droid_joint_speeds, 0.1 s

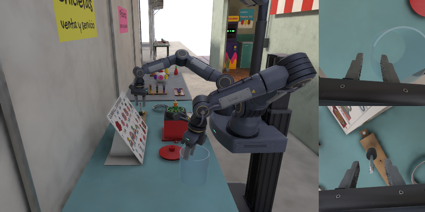R joints 18 56 34 61 -49 76 -46, 615 -250 146, 0 0 -100, 90 -43 0, 47. L joints -87 -32 -103 114 -50 54 -29, 369 391 153, 17 -13 -98, -58 -81 1, 33. Torso joints 502. Base. Camera 484 1148 641, 0 -94 -34, -100 1 -2

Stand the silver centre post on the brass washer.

[0.05, 0.16, -0.10, 0.10, -0.07, -0.27, 0.06, 0.57, 0.00, 0.00, 0.00, 0.00, 0.00, 0.00, 0.00, 0.70, 0.000, 0.000, 0.000, 0.00]
